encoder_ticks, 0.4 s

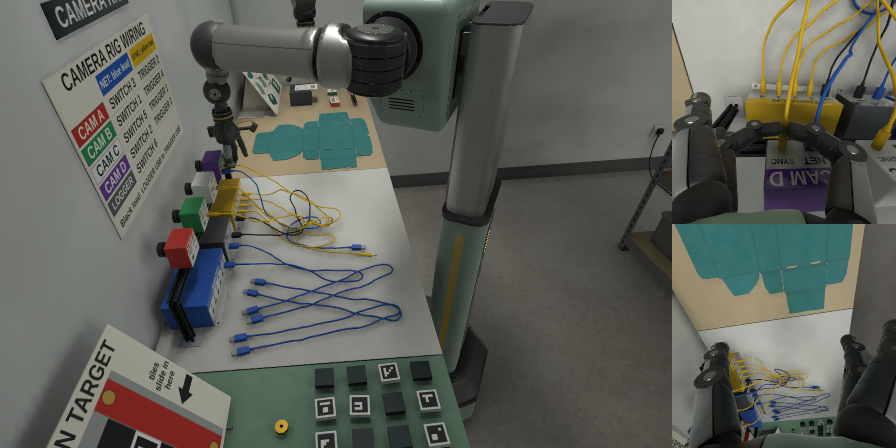R joints 124 45 -124 107 -75 20 -57, 516 -278 336, 0 1 -100, -91 -42 0, 126, tips 0 -76 145, 23 102 129, 0 74 147, -23 102 129. L joints 94 8 -117 65 -72 15 87, 604 95 166, -6 6 -100, -49 87 8, 2, tips 0 11 129, 23 -86 142, 0 -8 132, -23 -79 145. Torso joints 813. Base. Camera -209 936 791, 38 -69 -62, -90 -44 -5
3464,2559,635,3266,1198,2279,1398,126,0,-76,145,23,102,129,0,74,147,-23,102,129,3113,2140,712,2790,1234,2218,3039,2,0,11,129,23,-86,142,0,-8,132,-23,-79,145,813,0,0,2048

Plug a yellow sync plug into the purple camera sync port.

3469,2561,636,3268,1195,2282,1398,126,0,-76,145,23,103,129,0,74,147,-23,103,129,3161,2181,730,2916,1224,2208,3107,12,0,17,129,23,-90,140,0,-15,132,-23,-85,142,810,0,0,2048
